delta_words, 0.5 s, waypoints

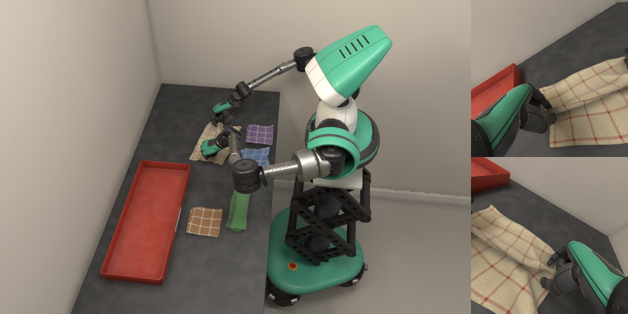R -78 1363 1464, -4 98 -18, -99 -1 15, 15, tips 15 26 125, 15 68 125, 6 43 71, -10 40 66, -21 40 60. L -111 1352 1254, 4 99 17, 99 -2 -12, 0, tips 16 -40 123, 17 -55 124, 7 -45 63, -10 -43 56, -22 -42 51. Base. Camera 2229, 0 74 68, 100 0 0

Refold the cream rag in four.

R right 1 up 2 tipleft 1 open 7t500496500i500505500m500500503r500500499l500500500 L right 0t501490496i501510496m500501501r500500500l500500500 B500500500
